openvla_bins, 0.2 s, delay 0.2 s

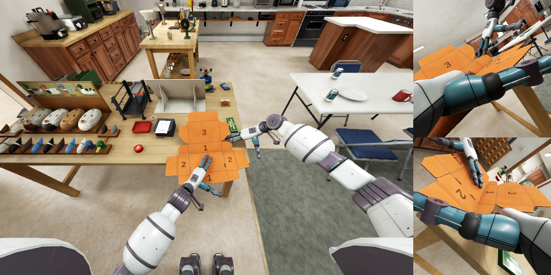R 246 20 912, 0 34 94, -100 2 -1, 119, tips 154 11 55, 34 164 133, 6 172 141. L -24 236 836, 16 26 95, -34 92 -20, 119, tips 154 -11 55, 37 -174 124, 8 -182 132. Base. Head 0 50. Camera 1535, 0 -64 -77

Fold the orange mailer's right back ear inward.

127 150 110 128 128 128 255 128 128 128 130 128 127 128 128 128 128 128 128 128 128 128 255 128 128 128 128 128 128 128 128 128 128 128 128 128 128
